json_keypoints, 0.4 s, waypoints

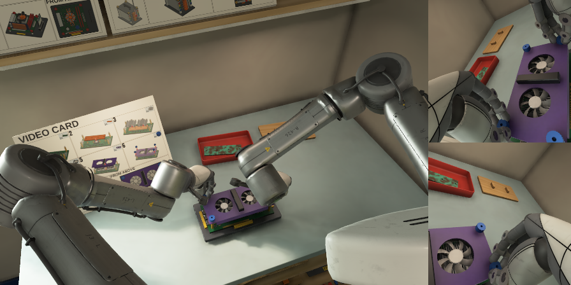R 525 -85 906, 0 1 -100, 68 -73 -1, 7, tips 17 40 133, 26 63 135, 6 63 134, -11 45 61. L 601 99 905, 0 1 -100, -68 73 0, 7, tips 17 -40 133, 26 -62 135, 6 -63 134, -11 -45 61. Base. Camera 33 224 1734, 67 -19 -72, -31 -95 -3
{"right": {"points": [525.3, -85.8, 1025.6, 516.3, -75.1, 905.7, 534.5, -94.8, 905.6], "thumb": [17.0, 40.4, 133.1], "index": [26.4, 63.5, 134.9], "middle": [6.3, 63.4, 134.3], "ring": [-10.7, 45.1, 61.3]}, "left": {"points": [600.8, 97.9, 1024.5, 591.9, 108.6, 904.6, 610.2, 89.0, 904.5], "thumb": [16.9, -39.8, 132.9], "index": [25.9, -62.2, 134.8], "middle": [6.0, -63.4, 134.1], "ring": [-10.7, -45.2, 61.0]}, "base": [0.0, 0.0, 0.000]}

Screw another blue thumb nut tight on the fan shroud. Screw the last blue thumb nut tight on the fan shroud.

{"right": {"points": [527.7, -86.1, 1024.5, 529.6, -75.9, 904.5, 525.3, -95.4, 904.5], "thumb": [16.9, 51.8, 129.2], "index": [24.3, 57.1, 132.9], "middle": [6.1, 59.3, 132.2], "ring": [-10.7, 46.0, 60.4]}, "left": {"points": [602.3, 98.1, 1025.3, 604.4, 107.2, 905.3, 600.1, 87.7, 905.4], "thumb": [16.8, -53.9, 128.6], "index": [23.9, -54.5, 132.7], "middle": [6.1, -57.6, 132.4], "ring": [-10.7, -46.3, 60.5]}, "base": [-0.1, 0.1, 0.001]}
